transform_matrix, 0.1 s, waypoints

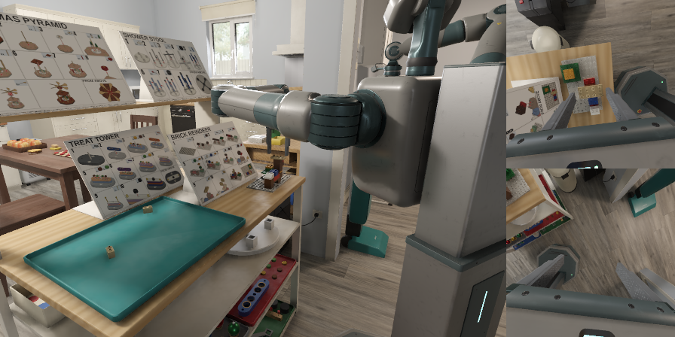R 461 -390 305, 0 0 -100, 0 -100 0, 128. L 654 43 146, 0 0 -100, -80 -59 0, 74. Base. Camera -431 671 458, 87 -40 -30, -42 -91 -1
right matrix: 1.000 0.001 -0.003 0.461 0.001 -1.000 0.002 -0.390 -0.003 -0.002 -1.000 0.305; gripper: 0.128
left matrix: 0.595 -0.804 0.000 0.654 -0.804 -0.595 0.005 0.043 -0.004 -0.003 -1.000 0.146; gripper: 0.074
base: 0.000 0.000 0.000

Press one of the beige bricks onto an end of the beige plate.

right matrix: 1.000 0.000 -0.001 0.460 0.000 -1.000 0.001 -0.389 -0.001 -0.001 -1.000 0.305
left matrix: 0.605 -0.796 0.002 0.646 -0.796 -0.605 0.004 0.067 -0.002 -0.004 -1.000 0.157
